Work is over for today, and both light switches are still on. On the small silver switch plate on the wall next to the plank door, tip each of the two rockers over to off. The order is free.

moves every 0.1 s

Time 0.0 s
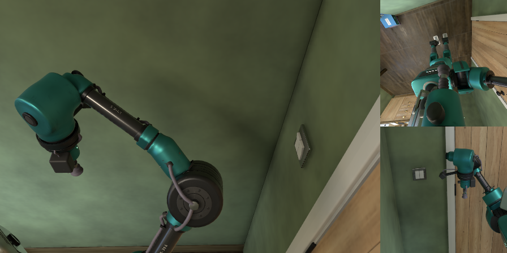C548 R444632341500600500600500503040e503621323

hold
R505502503501501500500
R513504509504503499500
R522507516507506497500e513505492
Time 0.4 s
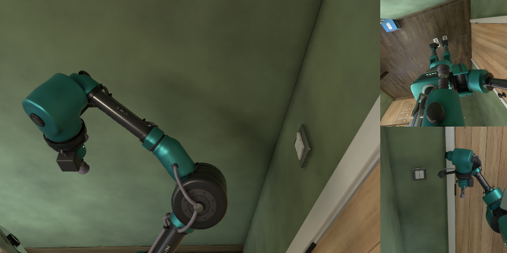C548 R448633344501600504600499499040e505622323

R530509521509507496500e517507489
R536511523510508495500e520510488
R541512525510509494500e520511488
R543512525510509493500e519512488
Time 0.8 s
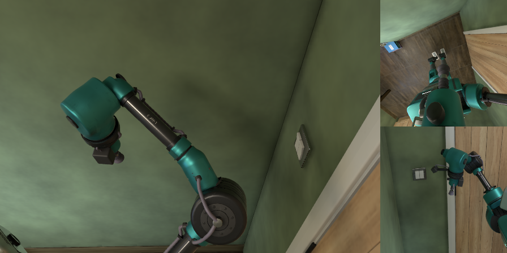C548 R464639355510598518599492486040e513626318

R544512524510509491500e517512489
R545511523509509490500e515512491
R546511522507509489500e514511491
R546512521506509489500e513511491
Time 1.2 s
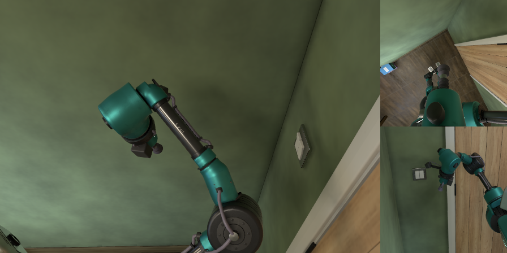C548 R484644365527592527594481471040e520632314

R546511519506508488500
R547511517505508487500
R548511517504508486500
R548512516503508486500
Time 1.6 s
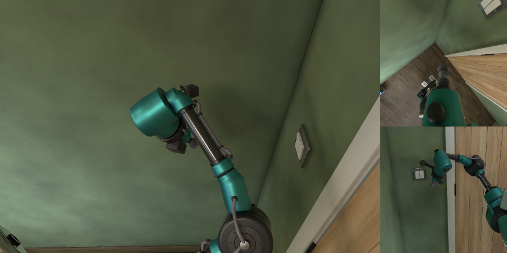C548 R507650374550582528583464457040e526638311

R548512514501507486500
R549511513500507485500e508515501
R549511512499508484500e507515502
R549511511498507484500e506515503
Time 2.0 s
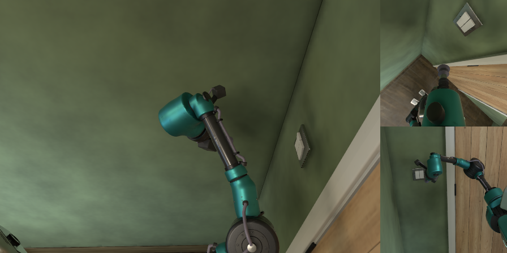C548 R526654379567571521570449450040e528643311

R549511510497507484500e506515502
R549510508496507484500
R548511507495506484500
R543509506494506485500
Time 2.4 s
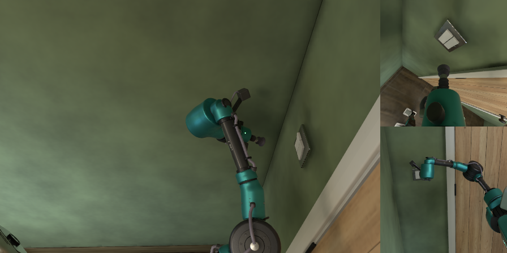C548 R547659382583554509551431448040e530648312

R536508504494505487500
R527506503496503490500
R519504502497502493500
R510501501498501496500
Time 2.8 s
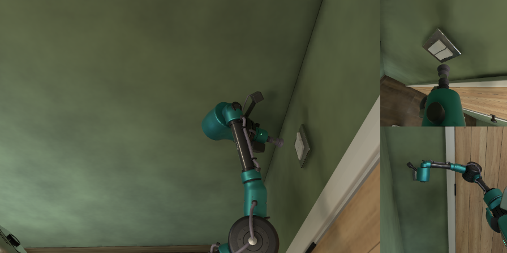C548 R558661383590543502538422451040e530650313

R503500501499500498500
hold
hold
R510504500
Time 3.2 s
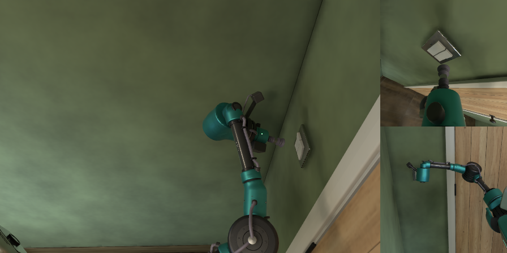C548 R559661383591542502538421451040e530650314

R520507500
R524509499
R523509499
R518508500
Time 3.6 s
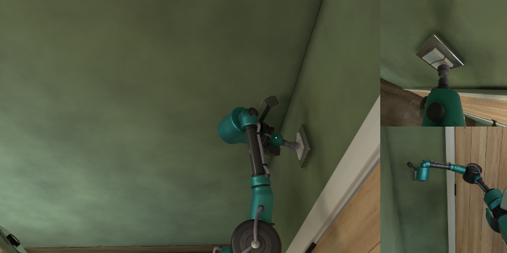C548 R569665383591542502538421451040e532653312

R514506500
R510504500
R507503500
R498499500
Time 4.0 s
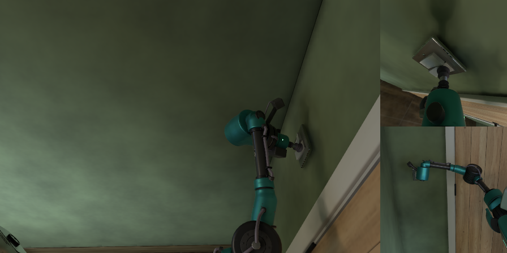C548 R572667383591542502538421451040e532654312

R489495501
R487494507
R489495513
R497499516
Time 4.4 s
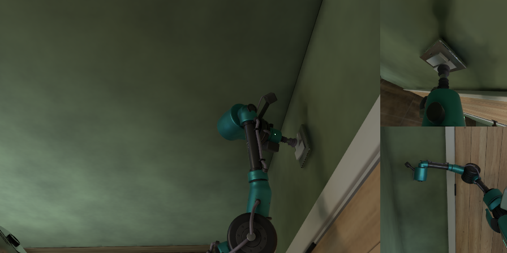C548 R568665387591542502538421451040e530652315

R505502515
R509504509
R510505503
R510505500
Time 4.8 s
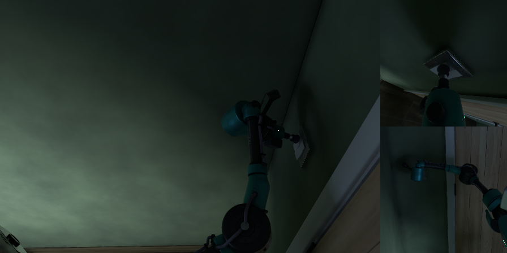C548 R571666390591542502538421451040e528651319

R508504500
R498499500
R487493500
R473486499
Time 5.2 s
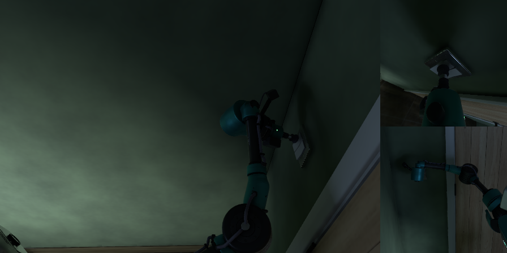C548 R568665390591542502538421451040e528651319

R460481499
R454479500
R456480500
R467484500
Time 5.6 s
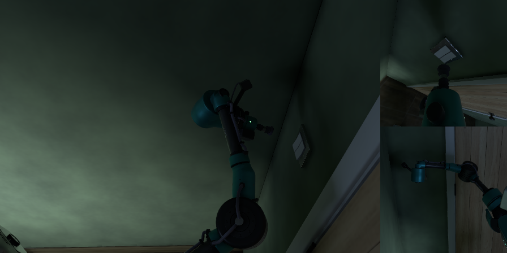C548 R549656390591542502538421451040e524645321

R478489500
R489495500
hold
hold
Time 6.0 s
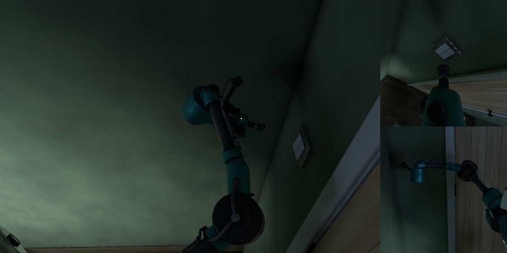C548 R546654390591542502538421451040e524644322

hold
hold
hold
hold
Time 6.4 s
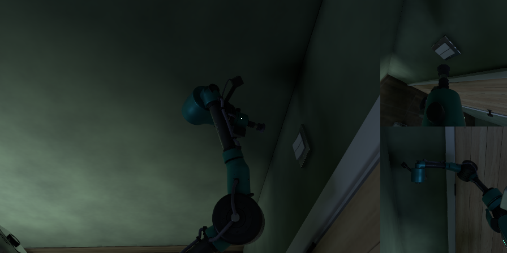C548 R546654390591542502538421451040e524644322

hold
hold
hold
hold
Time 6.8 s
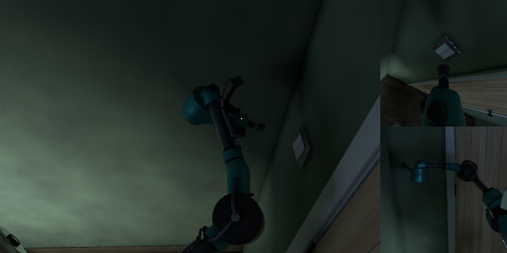C548 R546654390591542502538421451040e524644322

done
